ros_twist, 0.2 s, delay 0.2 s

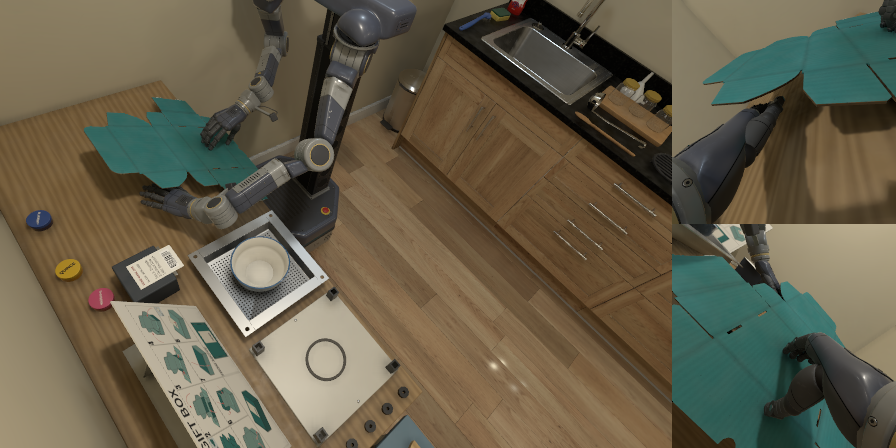R 385 -4 794, 49 0 -87, 84 25 47, 84, tips 14 -2 124, 21 98 126, 4 97 125, -12 99 122, -28 98 106. L 634 165 788, 12 -30 -95, -36 88 -32, 28, tips 55 -104 75, 26 -140 101, 5 -153 102, -18 -145 97, -40 -123 85. Base. Camera 866 847 1814, -49 -30 -82, -74 64 21

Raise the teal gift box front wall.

right_twist: {linear: {x: 0.007, y: -0.001, z: 0.004}, angular: {x: -0.04, y: 0.63, z: -0.03}}
right_gripper: {position: 0.085}
right_thumb: {thumb_x: 0.000, thumb_y: 0.000, thumb_z: 0.000}
right_index: {index_x: 0.000, index_y: 0.000, index_z: 0.000}
right_middle: {middle_x: 0.000, middle_y: 0.000, middle_z: 0.000}
right_ring: {ring_x: 0.000, ring_y: 0.000, ring_z: 0.000}
right_little: {little_x: 0.000, little_y: 0.000, little_z: 0.000}
left_twist: {linear: {x: -0.013, y: -0.016, z: -0.006}, angular: {x: -0.02, y: -0.02, z: -0.04}}
left_gripper: {position: 0.028}
left_thumb: {thumb_x: 0.000, thumb_y: 0.000, thumb_z: 0.000}
left_index: {index_x: 0.000, index_y: 0.000, index_z: 0.000}
left_middle: {middle_x: 0.000, middle_y: 0.000, middle_z: 0.000}
left_ring: {ring_x: 0.000, ring_y: 0.000, ring_z: 0.000}
left_little: {little_x: 0.000, little_y: 0.000, little_z: 0.000}
cmd_vel: {linear: {x: 0.000, y: 0.000}, angular: {z: 0.00}}
